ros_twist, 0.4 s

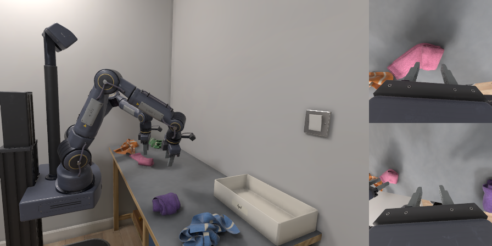R 458 -268 910, 4 47 -88, -8 -88 -47, 44. L 456 100 857, 8 16 -98, -41 -89 -18, 55. Base. Camera 87 -1167 1231, 44 89 -14, 90 -44 4

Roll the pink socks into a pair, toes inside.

right_twist: {linear: {x: 0.000, y: 0.000, z: 0.000}, angular: {x: 0.00, y: 0.00, z: 0.00}}
right_gripper: {position: 0.044}
left_twist: {linear: {x: -0.031, y: -0.041, z: -0.071}, angular: {x: 0.18, y: -0.09, z: -0.41}}
left_gripper: {position: 0.055}
cmd_vel: {linear: {x: 0.000, y: 0.000}, angular: {z: 0.000}}
